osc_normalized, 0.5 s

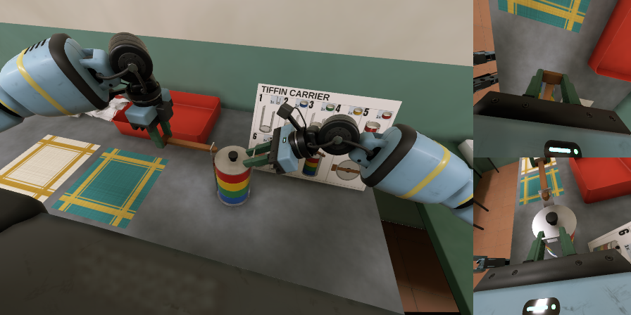R 466 59 199, -1 82 -58, 100 1 0, 28. L 464 301 214, 0 1 -100, 100 1 0, 35. Base. Head 14 50. Camera 160 19 565, 62 16 -77, 24 -97 0

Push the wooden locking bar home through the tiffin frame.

[0.000, 0.000, 0.000, 0.000, 0.000, 0.000, 0.67, 0.000, -0.161, 0.001, 0.000, 0.000, 0.000, 0.99, 0.000, 0.000, 0.000, 0.000, 0.000]
